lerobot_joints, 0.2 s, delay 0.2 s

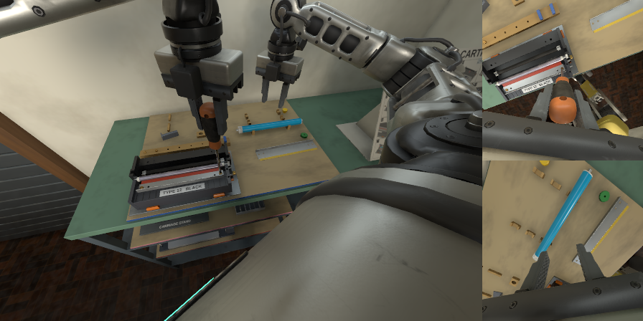R joints 68 74 -54 102 -93 106 -84, 401 -403 148, 0 0 -100, -94 -34 0, 45. L joints 106 -13 -82 78 -75 97 -147, 326 -151 224, -1 -1 -100, -86 -50 1, 33. Torso joints 392. Base. Head -38 51. Camera 100 -46 419, 50 -38 -78, -61 -79 0
{"right_j1.pos": 67.5, "right_j2.pos": 74.3, "right_j3.pos": -53.6, "right_j4.pos": 102.2, "right_j5.pos": -92.7, "right_j6.pos": 105.7, "right_j7.pos": -84.3, "right_grip.pos": 41, "left_j1.pos": 106.4, "left_j2.pos": -13.0, "left_j3.pos": -81.6, "left_j4.pos": 77.7, "left_j5.pos": -74.9, "left_j6.pos": 97.2, "left_j7.pos": -147.0, "left_grip.pos": 30, "t1.pos": 391.5, "forward.pos": 0.0, "left.pos": 0.0, "turn_left.pos": 0.0, "pan.pos": -37.6, "tilt.pos": 51.2}

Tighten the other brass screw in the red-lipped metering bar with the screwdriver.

{"right_j1.pos": 67.7, "right_j2.pos": 74.3, "right_j3.pos": -53.5, "right_j4.pos": 102.1, "right_j5.pos": -92.7, "right_j6.pos": 105.9, "right_j7.pos": -84.3, "right_grip.pos": 41, "left_j1.pos": 109.5, "left_j2.pos": -12.6, "left_j3.pos": -83.5, "left_j4.pos": 77.4, "left_j5.pos": -71.7, "left_j6.pos": 95.4, "left_j7.pos": -123.6, "left_grip.pos": 0, "t1.pos": 390.7, "forward.pos": 0.2, "left.pos": 0.2, "turn_left.pos": 0.0, "pan.pos": -37.5, "tilt.pos": 51.2}
